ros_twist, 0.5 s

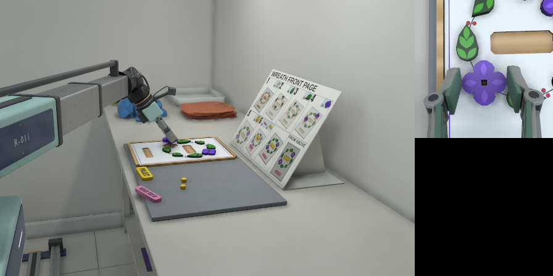R 552 796 55, 57 0 -82, 0 -100 0, 50. Base. Camera 253 -558 476, 29 91 -30, 95 -30 2

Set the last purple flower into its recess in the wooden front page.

twist: {linear: {x: 0.000, y: 0.000, z: -0.021}, angular: {x: 0.00, y: 0.00, z: -0.02}}
gripper: {position: 0.048}
cmd_vel: {linear: {x: 0.000, y: 0.000}, angular: {z: 0.000}}
